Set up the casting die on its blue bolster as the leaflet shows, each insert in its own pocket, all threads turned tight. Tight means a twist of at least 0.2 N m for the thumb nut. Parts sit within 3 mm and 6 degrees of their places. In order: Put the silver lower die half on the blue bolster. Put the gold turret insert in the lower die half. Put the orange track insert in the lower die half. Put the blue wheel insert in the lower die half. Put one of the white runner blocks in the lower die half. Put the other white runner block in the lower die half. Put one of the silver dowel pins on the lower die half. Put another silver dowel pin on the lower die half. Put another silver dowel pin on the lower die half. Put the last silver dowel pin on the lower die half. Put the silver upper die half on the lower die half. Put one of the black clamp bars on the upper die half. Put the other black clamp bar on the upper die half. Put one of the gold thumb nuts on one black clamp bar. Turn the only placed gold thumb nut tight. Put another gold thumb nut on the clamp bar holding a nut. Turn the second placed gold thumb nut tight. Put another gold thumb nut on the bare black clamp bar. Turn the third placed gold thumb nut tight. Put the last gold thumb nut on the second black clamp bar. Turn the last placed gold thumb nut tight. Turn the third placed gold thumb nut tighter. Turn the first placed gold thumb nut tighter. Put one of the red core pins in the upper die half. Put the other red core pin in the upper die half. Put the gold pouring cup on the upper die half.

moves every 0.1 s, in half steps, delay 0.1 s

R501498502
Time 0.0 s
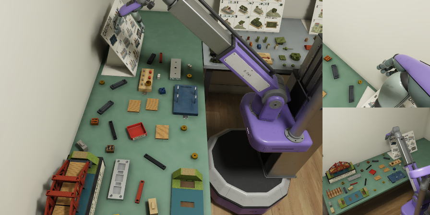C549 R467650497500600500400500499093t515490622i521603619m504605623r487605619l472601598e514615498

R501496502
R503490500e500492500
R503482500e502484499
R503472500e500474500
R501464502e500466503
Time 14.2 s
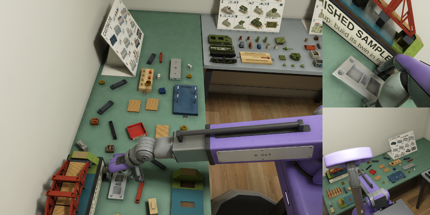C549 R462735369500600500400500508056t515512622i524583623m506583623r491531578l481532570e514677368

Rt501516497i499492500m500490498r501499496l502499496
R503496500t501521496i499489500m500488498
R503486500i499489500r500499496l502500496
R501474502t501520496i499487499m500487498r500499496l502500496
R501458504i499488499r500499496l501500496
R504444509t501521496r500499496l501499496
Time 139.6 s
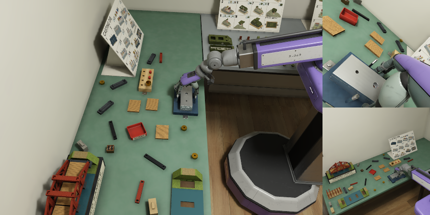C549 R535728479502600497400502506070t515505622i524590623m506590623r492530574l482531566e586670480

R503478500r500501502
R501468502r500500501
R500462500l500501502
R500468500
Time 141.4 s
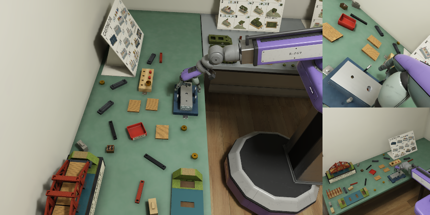C549 R535720479502600497400502506066t515490622i515604618m506537589r492531578l481533570e586664480

R488502474500492500500t501507500i500494502
R478504449500484500500t501510500i500491503
R469504428501476502500t500510500i500490503
R459506408501468502500t500509497i500490498
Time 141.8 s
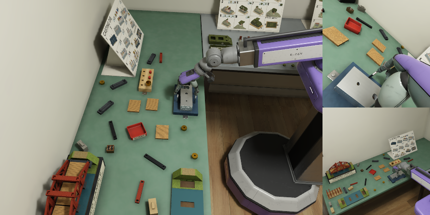C549 R532721472502600498400502499053t514498622i515596621m507537587r492531578l481533570e584664477

R451508387500464500500t503510491i499489492
R446510376500460500500t501510488i500489486
R445510372500458503500t500508488i501490486
R444510370500456503500t501508491i502490491
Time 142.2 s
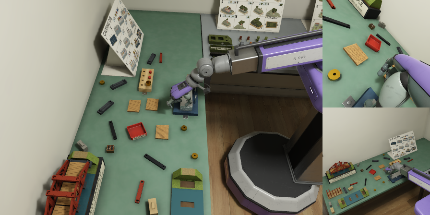C549 R523723454503600500403503478035t515510615i515584614m507537587r492531578l481533570e573666465

R444510370498456501500t502509494i502490496
R443510373498458501500t502510496i502491499
R444510370497458502500t502510497i501494499
R444512370497458502500t500504499i500496500
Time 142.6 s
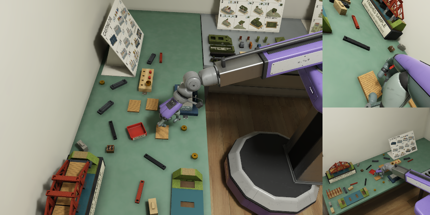C549 R510725425502600501415502448016t517522605i518570606m507537587r492531578l481533571e557669449

R443516373497458502500t500503500
R446522380498460501500t500501500i499500500
R454528394498464501500t500501499i501496498m500499499r500500499l501500499
R465534416497472502500i500500499m499500500r499500500l501500500
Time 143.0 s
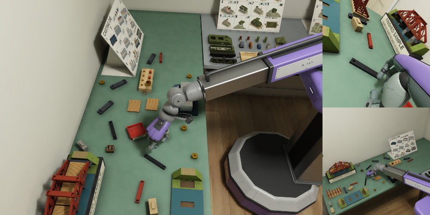C549 R500729401501600501432502427011t517527604i517568605m507537587r492531578l481533570e541672432

R477540445497480502500t500501500
R489534471
R496516491498496501500i500501501
R500502500
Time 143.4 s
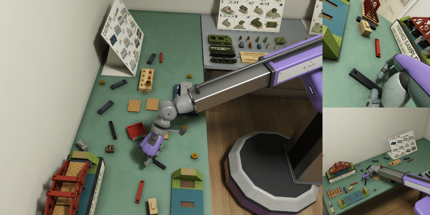C549 R495737390501600501441501419010t517527604i518568605m506537587r491531578l482532570e532679423

hold
hold
R506508501
R509520498500502500500
R507522500
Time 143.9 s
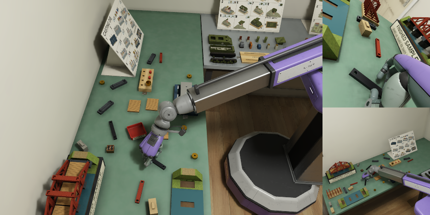C549 R495737390500600500442500419009t517528604i518568605m506537587r491531578l482532570e532681422

R504514502
R501504502
R501502502
hold
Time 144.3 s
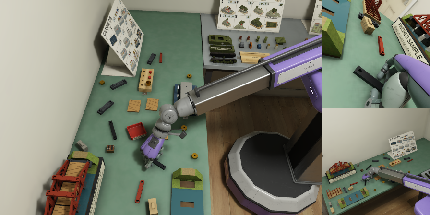C549 R496741390500600500441500419009t517528604i518568605m506537587r491531578l482532570e532684422

hold
Rt500503500i500497500
Rt500505500i500496500
hold
Ri500496500
Rt500502500i500496500
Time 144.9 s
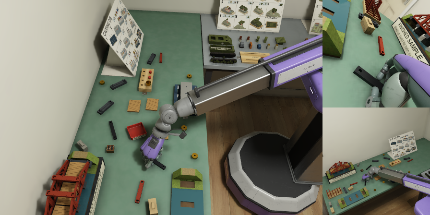C549 R496741390500600500441500419003t517532604i518564604m506537587r491531578l482532570e532684422

Ri500496500
Rt500497500i500496500
Rt500500499i500499500m500500499
Rt501503498i501498499m501498496r501499496l501499497
Ri500499499l502499496
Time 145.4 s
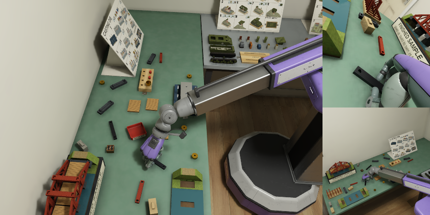C549 R496741390500600500441500419002t517531604i519561604m506536586r491531578l482532570e532684422

Rt500505498i500497499m501498496r501499496
Ri500496499m500498496r500499496l502499496
Rt500503499m500498496r500499496l501499496
Rm500499496r500499496
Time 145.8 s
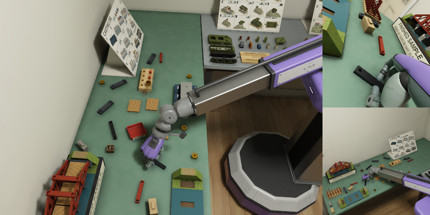C549 R496741390500600500441500419000t518534604i519561604m507534581r492530573l483531565e532684422

Rm500499496r500499496l501500497
Rm500499496r500499496l501500497
hold
R501498502m500500497r500500496
R501492502
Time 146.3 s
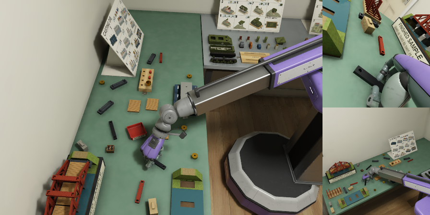C549 R496741390500600500441500419000t518534604i519561604m507532577r492529569l483530561e532684422

R501486502
R501480502m500500498r499500497l500501500
R504478502
R505476504
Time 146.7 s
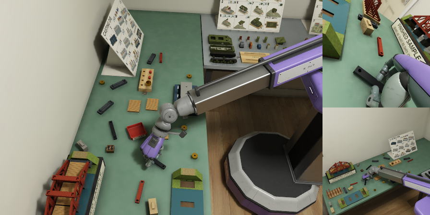C549 R496739390500600500441500419000t518534604i518561604m507533574r492529567l483531559e532682422

R505472506
R507462517500496500500
R514452532500494500500
R525450554500490500500
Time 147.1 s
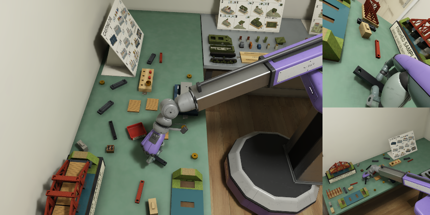C549 R497733392500600500442500418000t518534604i518561604m507533573r492529566l483531559e533678423

R536454575502486499500
R546462596502482499500
R552470611502478499500
R556478620502476499500
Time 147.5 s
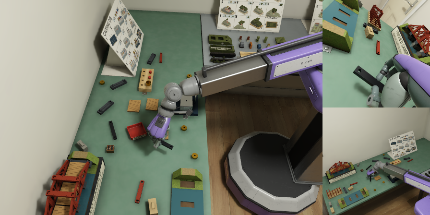C549 R504725407500600501450501413000t518534604i518561604m507533573r492529566l483531559e538670436

R557486624503476498500
R557488624503476498500
R558490626503476498500
R558490626503476498500
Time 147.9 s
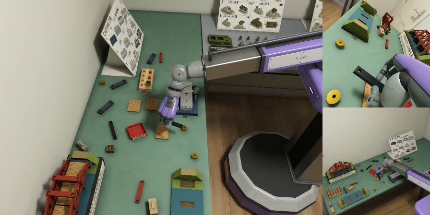C549 R515722431500600502465502406000t518534604i518561604m507533573r492529566l483531559e545667456

R557492624505476496500
R555492621505476496500
R553492615503478498500
R547492600503480498500
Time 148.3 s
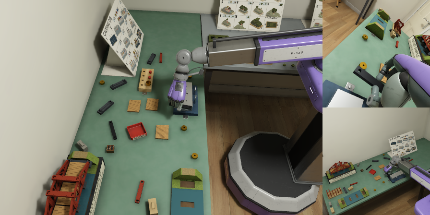C549 R526721455500600504480504402000t518534604i518561604m507533573r492529566l483531559e551665477

R539494583503484498500
R529496563503488498500
R520500545502492499500
R512500523
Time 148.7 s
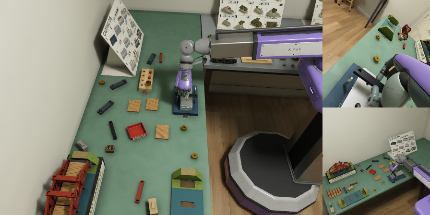C549 R533720470500600506490506401000t518534604i518561604m507533573r492529566l483531559e556664490

R504502509502498499500
R502500503
hold
hold
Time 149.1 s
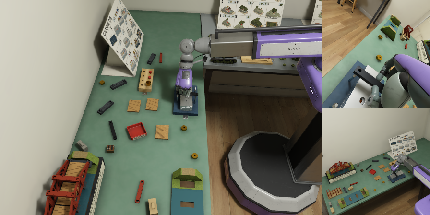C549 R533721471501600506491506401000t518534604i518561604m507533573r492529566l483531559e556664492

hold
R501500502
R501502502
R501504502
R501504502
R501504502t499502498i501495497r500501498
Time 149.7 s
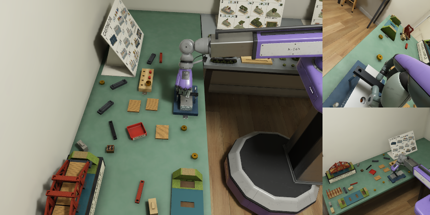C549 R533722472501600506491506401000t518534604i518561604m507533573r492529566l483531559e556665492

R501504502
R501504502
R501504502
hold
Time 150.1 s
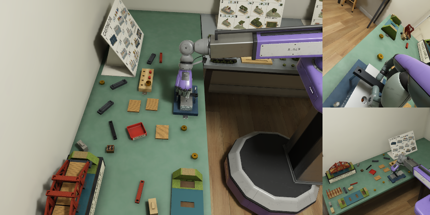C549 R533723472501600506491506401000t517534604i519561604m507533573r492529566l483531559e556666492

hold
hold
R502504499
R503510500
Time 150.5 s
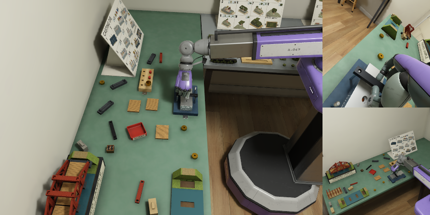C549 R533723472501600506491506401000t517534604i519561604m507533573r492529566l483531559e556666492

R501514502
R501514502
R501510502
R503506500
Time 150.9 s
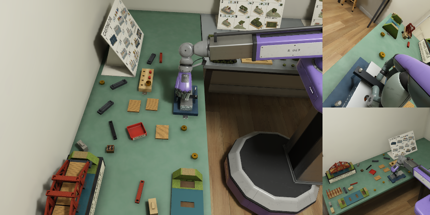C549 R533727472501600506491506401000t517534604i519561604m507533573r492529566l483531559e556669492

hold
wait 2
Rt500502499i501497498
Rt500501500i500499500r500500499l501500500
Rt500499500i500501500r500500501l501500500
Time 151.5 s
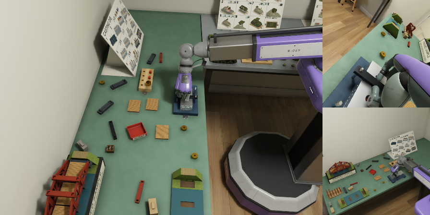C549 R533727472501600506491506401000t517534604i519561604m507533573r492529566l483531559e556670492

Rr499500500l500500501
Rt500499500i500501500r499500500l500500501
Rt500499500r500500499l500500501
Rt500496500i499503500l501500500
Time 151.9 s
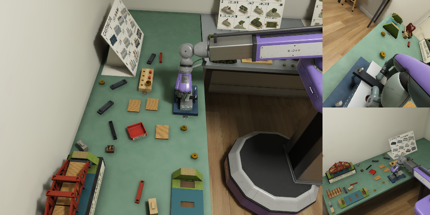C549 R533727472501600506491506401000t517533604i519562604m507533573r492529566l482531559e556670492

Rt500494501i499505501m500501504r500500503l500500502
Rr499501505l500500507
Rt500498499m500500507r499501506l500501506
R501496502m500500507r500502505
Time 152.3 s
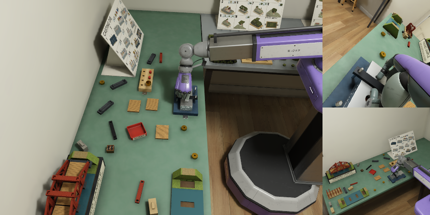C549 R533727472501600506491506401007t517528605i518567605m507533576r492529569l482531561e556670492

R503488500497504500500m499501506r500501503l501500505
R503478500497514500500r500501503l500500505
R508476501498534501500m500501503
R513482500498556501500m500501503r500500502
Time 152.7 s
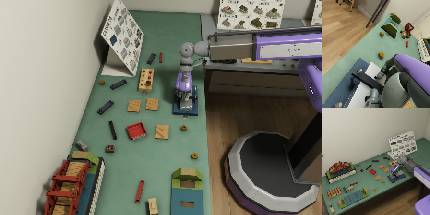C549 R533725472501600505488505401008t517527604i518568605m506534582r492531575l482531567e557668493

R516486501497568502500m500501503l500501502
R516488501497572502500r500500501
R513488500497562502500m500502501r500500501
R510492500497548502500m500502501
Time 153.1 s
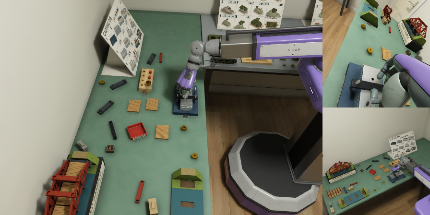C549 R536722472502600503449504414009t517527604i518568605m506535585r492531577l482532570e570666492

R507496500500528503500
hold
hold
R501498502
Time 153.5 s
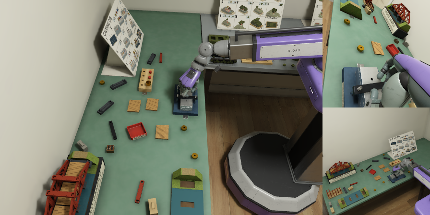C549 R537722471502600501431502428009t517527604i518568605m506536586r492531578l481532570e577665489

hold
B502501500
B508506500
B517514499
B527521499
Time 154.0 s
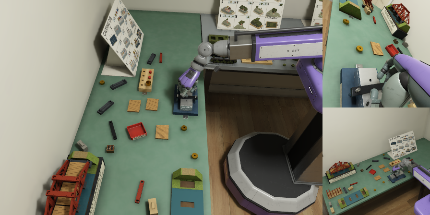C549 R535721470501600502431502428009t517527604i518568605m506536586r492531578l481532570e576665488

B535527499
B541532499
B547537499
B551540499
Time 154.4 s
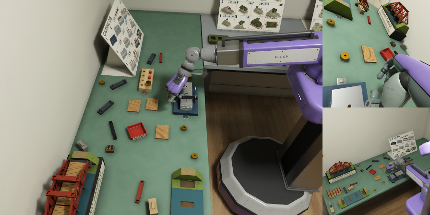C549 R519721459501600502430502428009t517527604i518568605m506536586r492531578l481532570e561665478

B553541498
B552540498
B550539498
B548537499
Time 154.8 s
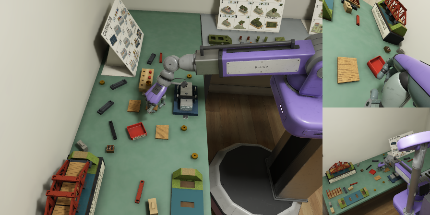C549 R495721444502600502430502428009t517527604i518568605m506536586r492531578l481532570e538665463

B541532499
B535527499
B526520499
B518514499
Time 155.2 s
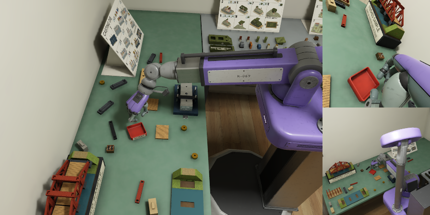C549 R477722432502600502430503429009t517527604i518568605m506536586r492531578l481532570e519665451

B509507500
R501498502
hold
hold
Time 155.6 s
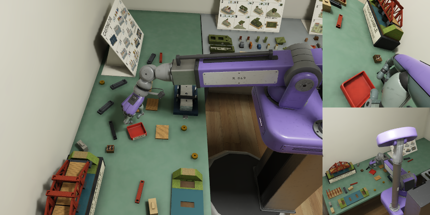C549 R474721431502600502430502429009t517527604i518568605m506536586r492531578l481532570e514665448

hold
R481504501500510500500
R457510502498522501500
R428518504498536501500
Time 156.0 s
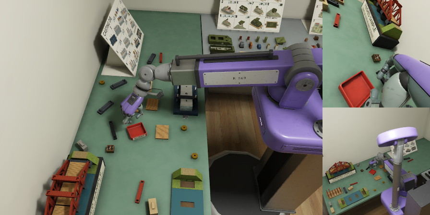C549 R471722431502600502427502432009t517527604i518568605m506536586r492531578l481532570e513665447

R411526504500544503500
R402536503500548503500
R410548502500546503500
R437552502500534503500
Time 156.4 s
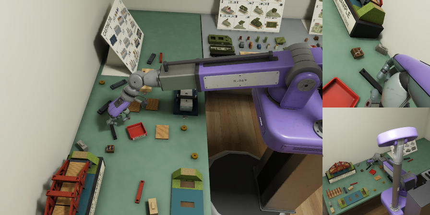C549 R454728431502600500411502455009t517527604i518568605m506536586r492531578l481532570e503670444

R464550502501520504500
R486530501
R497514500
hold
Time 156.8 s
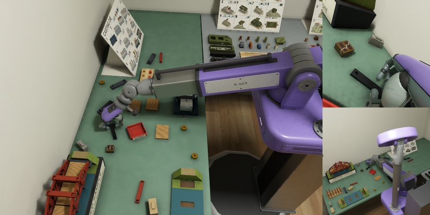C549 R447737431501600500406500467009t517527604i518568605m506536586r492531578l481532570e496679442

R503498500
hold
R503502500
R503514500500502500500
R502520499
